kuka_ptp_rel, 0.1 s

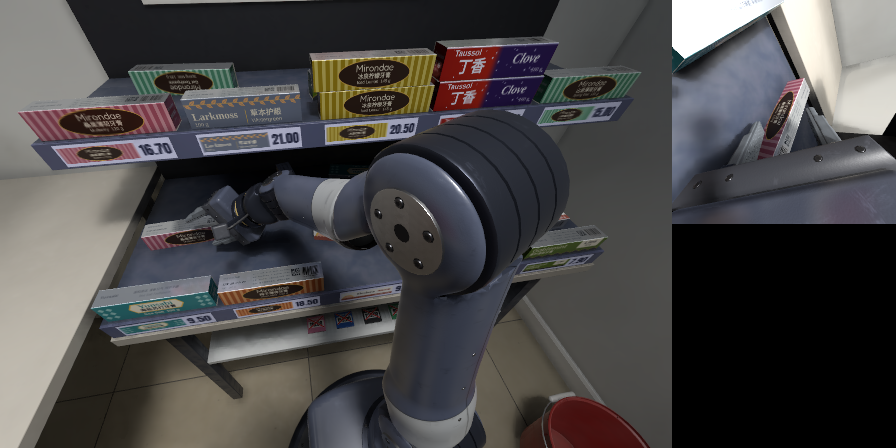R joints -26 19 99 73 39 -5, 455 344 71, 28 80 -53, 20 49 85, 63. Torso joints 232. Base. Head -10 46. Camera 20 140 493, 69 -12 -72, -17 -99 0

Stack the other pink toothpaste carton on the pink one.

PTP_REL {A1 1.88, A2 2.10, A3 -1.29, A4 1.67, A5 4.33, A6 6.67}
